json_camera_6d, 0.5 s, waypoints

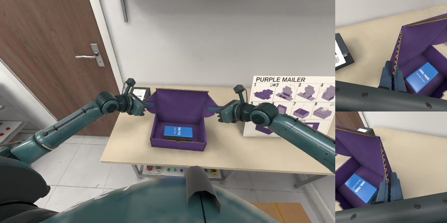R 198 -12 595, -49 -10 87, 80 -44 40, 2. L -80 -33 616, 60 -2 80, 68 54 -50, 2. Base. Head 11 46. Camera 582, 0 -70 -72
{"right": {"position": [0.198, -0.012, 0.595], "rotation": [-0.339, -0.894, -0.294, 0.803, -0.437, 0.404], "gripper": 0.002}, "left": {"position": [-0.080, -0.033, 0.616], "rotation": [0.428, -0.839, -0.337, 0.676, 0.544, -0.497], "gripper": 0.002}, "base": [0.000, 0.000, 0.000], "head": [0.187, 0.803]}

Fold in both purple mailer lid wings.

{"right": {"position": [0.182, -0.001, 0.592], "rotation": [-0.081, -0.967, -0.241, 0.991, -0.104, 0.082], "gripper": 0.000}, "left": {"position": [-0.063, -0.020, 0.609], "rotation": [0.199, -0.944, -0.262, 0.946, 0.255, -0.202], "gripper": 0.000}, "base": [0.000, 0.000, 0.000], "head": [0.186, 0.800]}
